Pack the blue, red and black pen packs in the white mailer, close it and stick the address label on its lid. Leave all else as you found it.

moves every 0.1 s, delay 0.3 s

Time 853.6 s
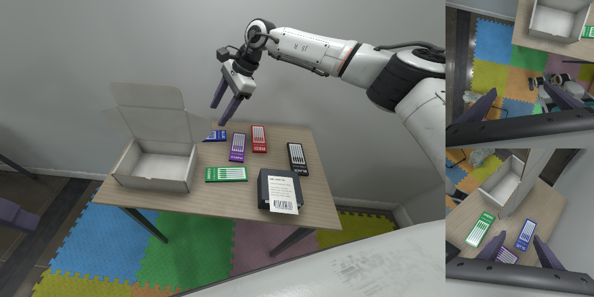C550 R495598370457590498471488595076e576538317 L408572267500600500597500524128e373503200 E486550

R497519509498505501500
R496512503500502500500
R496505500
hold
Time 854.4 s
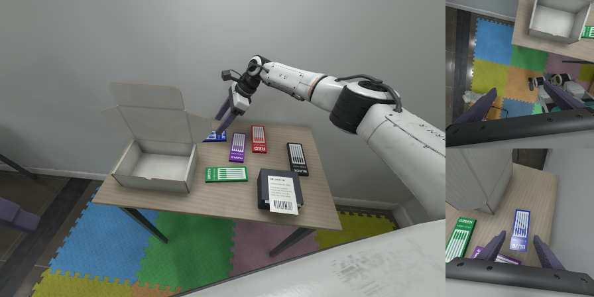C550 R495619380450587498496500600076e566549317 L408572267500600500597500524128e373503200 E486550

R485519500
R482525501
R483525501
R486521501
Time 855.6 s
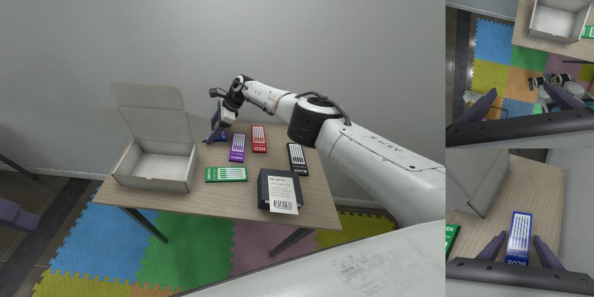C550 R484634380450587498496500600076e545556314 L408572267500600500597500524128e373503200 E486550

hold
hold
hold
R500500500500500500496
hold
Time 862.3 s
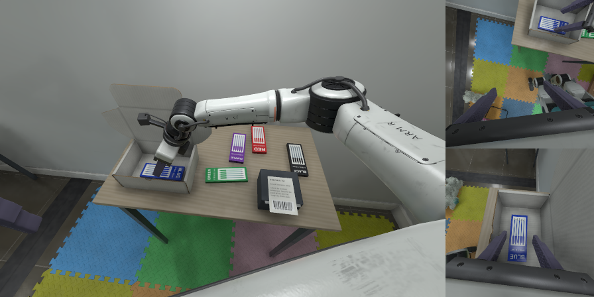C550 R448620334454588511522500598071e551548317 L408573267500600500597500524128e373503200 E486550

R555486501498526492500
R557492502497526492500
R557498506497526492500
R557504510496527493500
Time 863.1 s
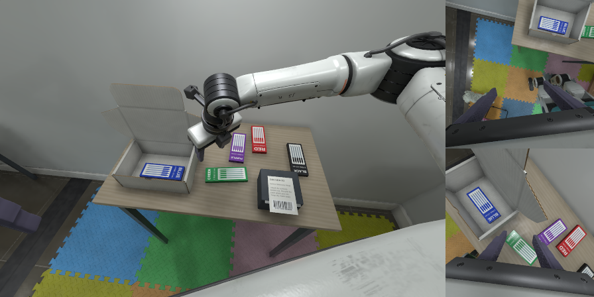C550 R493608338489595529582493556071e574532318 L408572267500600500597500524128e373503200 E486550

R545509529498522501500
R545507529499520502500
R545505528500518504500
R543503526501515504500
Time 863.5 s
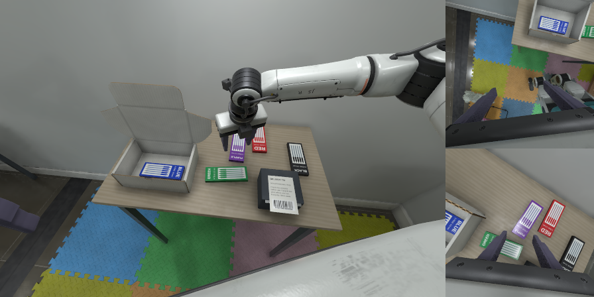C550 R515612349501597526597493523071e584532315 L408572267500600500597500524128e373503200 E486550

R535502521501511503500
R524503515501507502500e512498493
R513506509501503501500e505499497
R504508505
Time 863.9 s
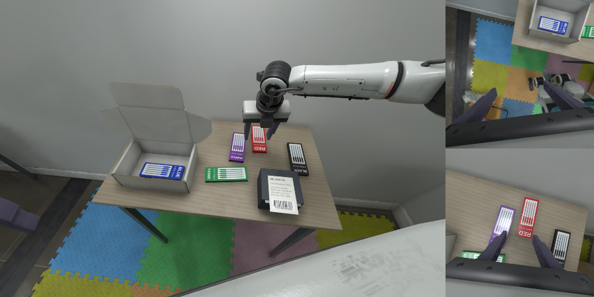C550 R534614361502597525600498497071e596534310 L408571267500600500597500524128e373503200 E486550

hold
R499501500
hold
hold
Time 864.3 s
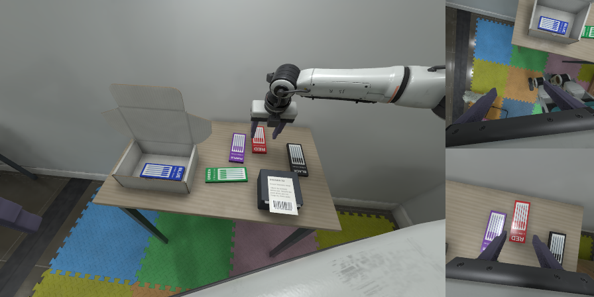C550 R539618365502597526600500493071e600536308 L408573267500600500597500524128e373503200 E486550

R500506502
R499513504
R498522507
R498527509
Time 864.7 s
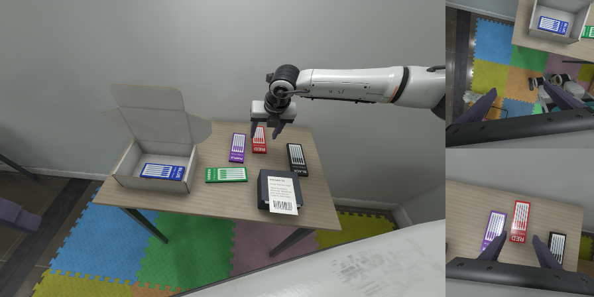C550 R539618365502597526600500493071e599536308 L408572267500600500597500524128e373503200 E486550

R499527508
R500523506
R500517505
R500511504
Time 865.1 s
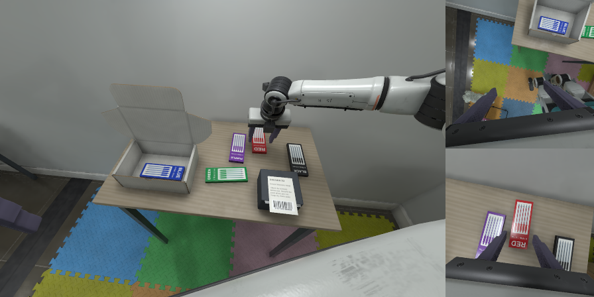C550 R538628368502597526600500493071e596540309 L408572267500600500597500524128e373503200 E486550

R501506501
hold
R500500500
R499500501500500500483
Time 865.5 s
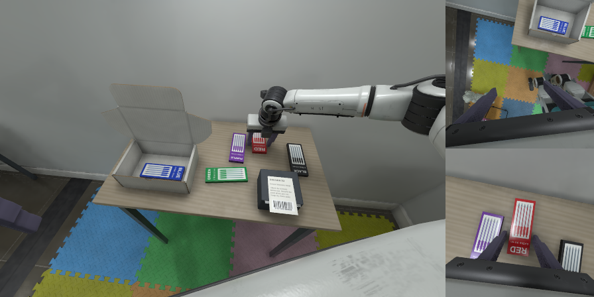C550 R538635370502597526600500493071e594544310 L408572267500600500597500524128e373503200 E486550

hold
R500499500
hold
hold
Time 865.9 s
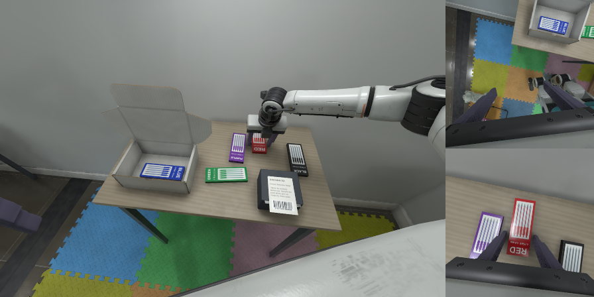C550 R538635370502597526600500493071e594544310 L408572267500600500597500524128e373503200 E486550

R500500500
hold
R500500500500500500496
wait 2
R500493500
R499486499
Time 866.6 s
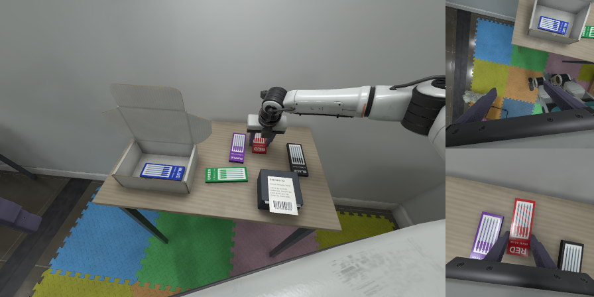C550 R538635370502597526600500493056e594544310 L408572267500600500597500524128e373503200 E486550

R498481493499497500500
R496480485498493499500
R491477474497488499500
R486475463496484499500
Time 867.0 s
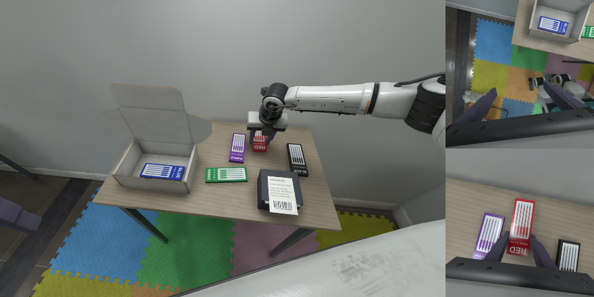C550 R538631369502597526600500494056e594543310 L408572267500600500597500524128e373503200 E486550

R484474458496480498500e509484496
R482476456496478498500
R478479456496476499500
R475480457496475499500
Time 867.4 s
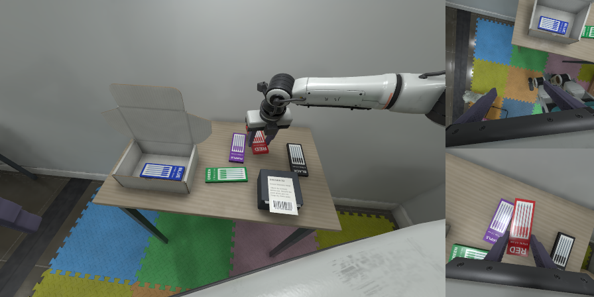C550 R533620356498598522599499514056e599538308 L408572267500600500597500524128e373503200 E486550

R471482458497474499500
R466483461497474500500
R461487466498474500500
R456490473499475501500e471494514
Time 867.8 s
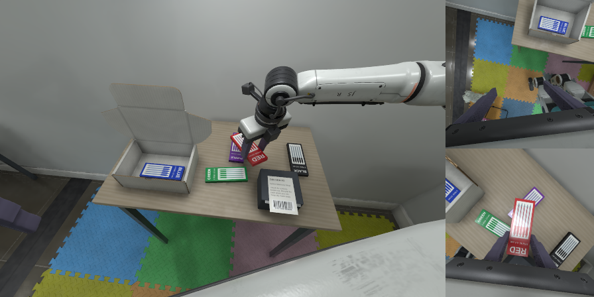C550 R523611337493599516587498549056e600533308 L408572267500600500597500524128e373503200 E486550

R452493481500476502500e466494514
R448495489500476503500
R447498497501477504500
R447500503501479504500
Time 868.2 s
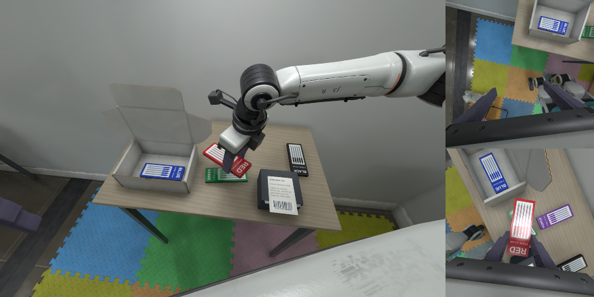C550 R505606324488599510561499579056e590530312 L408572267500600500597500524128e373503200 E486550

R447502508501481504500
R448502512502483505500
R449502516502486505500
R451503518502489504500
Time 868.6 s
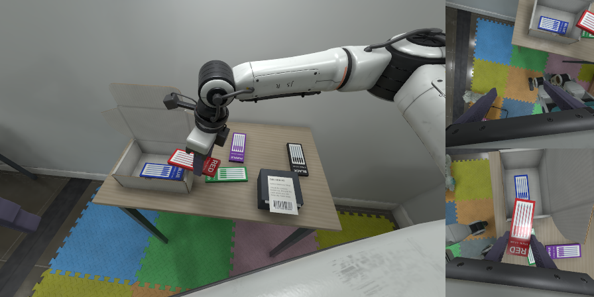C550 R482605323481598505531501595056e572531318 L408572267500600500597500524128e373503200 E486550

R456504519
R463504518501499501500
R476505513
R489505507
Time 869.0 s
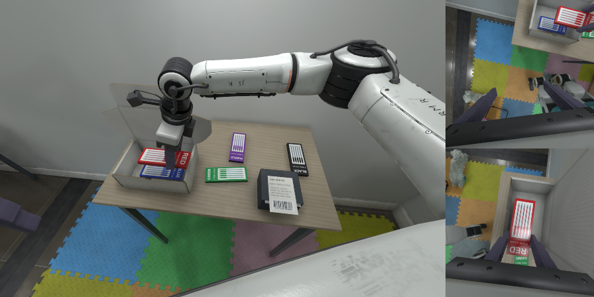C550 R460606329475597502511501599056e554535319 L408572267500600500597500524128e373503200 E486550

R497504504
hold
hold
hold
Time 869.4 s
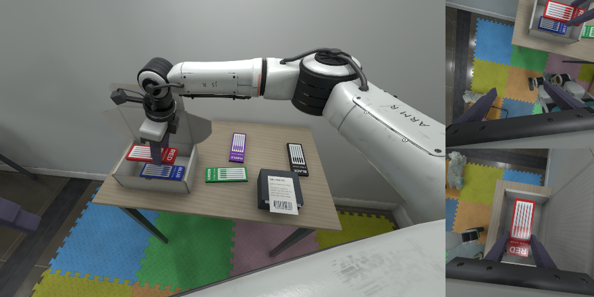C550 R451608334475597503511500599056e542537317 L408572267500600500597500524128e373503200 E486550

R501507501
R500516501
R500529500
R500537500
R500537500
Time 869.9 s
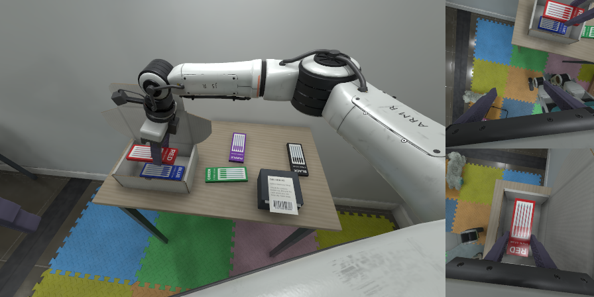C550 R451609334474597503511500599056e541538317 L408572267500600500597500524128e373503200 E486550

R500530501
R500521500
R500513500500500500512
R500506500
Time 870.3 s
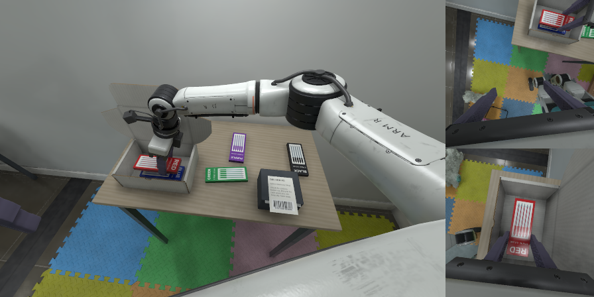C550 R451624334475597503511500599056e540545315 L408572267500600500597500524128e373503200 E486550

hold
hold
hold
hold
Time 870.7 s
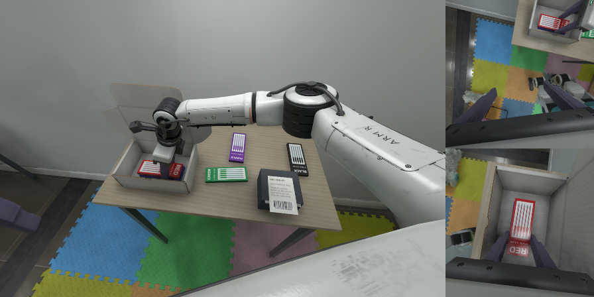C550 R451630334474597503511500599058e539549315 L408572267500600500597500524128e373503200 E486550

R500492500
R500484500501500500508
R503472501502503500500
R510464500503508499500e511473506
R522463499505512498500
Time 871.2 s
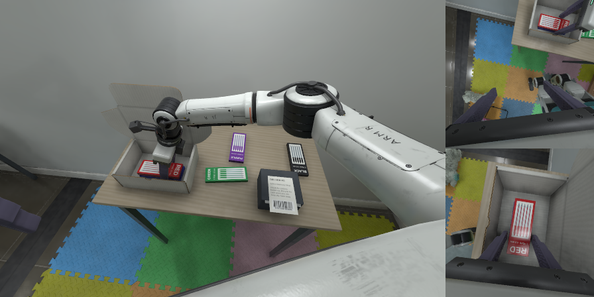C550 R451629334474597503511500599068e540548315 L408572267500600500597500524128e373503200 E486550

R534468497506514498500
R544476497506516497500
R551484497506518497500
R554491497506520497500
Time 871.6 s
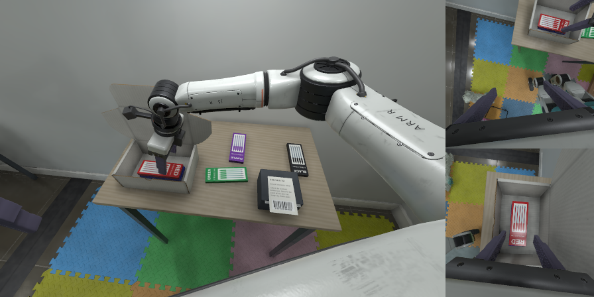C550 R456615334476597511522495597076e545538317 L408573267500600500597500524128e373503200 E486550

R555496499505521497500
R556500501505521497500
R556503502505522498500
R556505503505523499500e532498494
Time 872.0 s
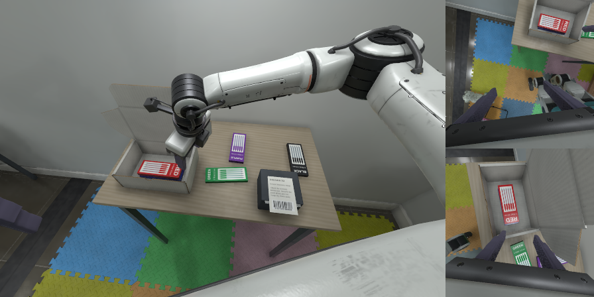C550 R477607333484595526547484587076e561529319 L408573267500600500597500524128e373503200 E486550

R556507505504522500500e533498492
R555508508504522501500
R554508510504522502500
R553509511503521503500
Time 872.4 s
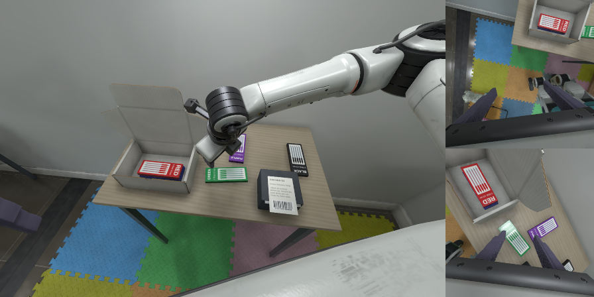C550 R501607333497593537572477565076e576527317 L408572267500600500597500524128e373503200 E486550

R552508512504520505500
R552507510504519506500
R552507508504518507500e545506469
R553506506504517508500e544504463
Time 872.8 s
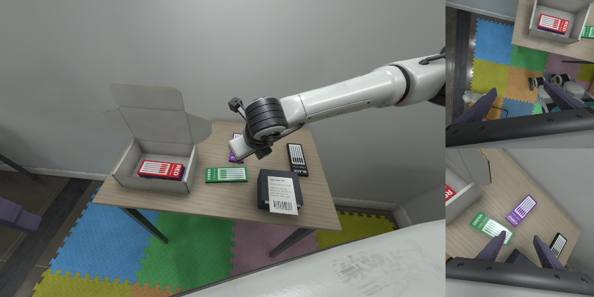C550 R525611338506591542590477537076e594530311 L408572267500600500597500524128e373503200 E486550

R552505503504515509500
R551506499504513509500
R549506497504511508500
R539506497504508505500
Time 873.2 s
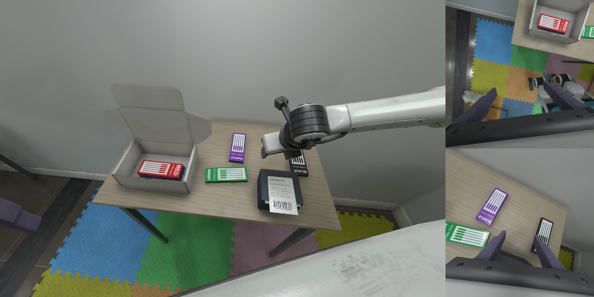C550 R548614341508589545599487509076e614533297 L408572267500600500597500524128e373503200 E486550

R526506498503505503500
R513507501501503502500
R505508504
hold
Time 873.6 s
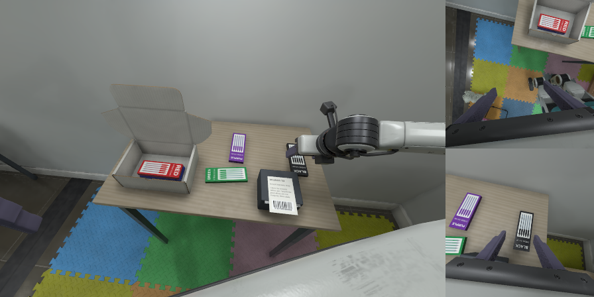C550 R569617340505587549600499492076e630536275 L408573267500600500597500524128e373503200 E486550

hold
R500500500
hold
R500501501
